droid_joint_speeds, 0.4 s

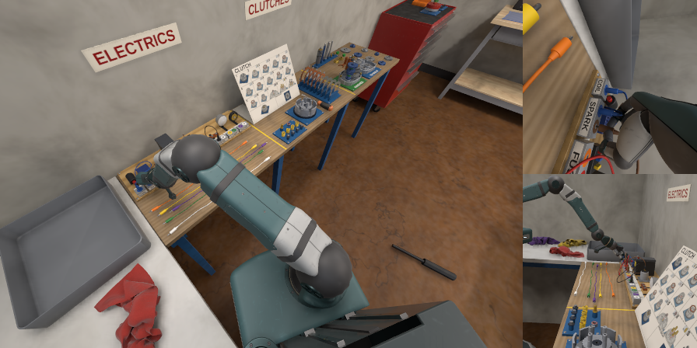R joints -39 58 85 -21 -60, 644 444 906, 73 -8 -68, 13 99 2, 0, tips 17 36 107, 18 57 110, 6 46 62. Torso joints 687. Base. Camera 10 151 1629, 56 -18 -81, -30 -95 0

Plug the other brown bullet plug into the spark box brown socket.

[0.00, 0.00, -0.01, 0.01, 0.00, 1.00, 0.000, 0.000, 0.000, 0.000, 0.000, 0.000, 0.000, 0.000, 0.000, 0.000, 0.000, 0.000, 0.000]
